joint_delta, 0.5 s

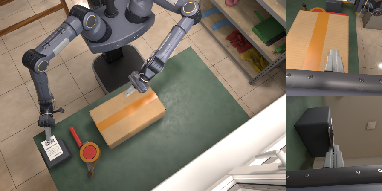R joints 63 67 -7 75 132 74 -76, 467 -679 861, 94 -34 -2, 2 -1 100, 0. L joints 3 73 50 82 138 -29 -40, 509 -197 987, 4 -76 -64, -100 -6 0, 0. Torso joints 580. Base. Camera 894 -369 2074, -29 21 -94, 53 85 3

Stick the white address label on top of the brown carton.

R507411487612485530496499 L500500500500500500500501 B500500500
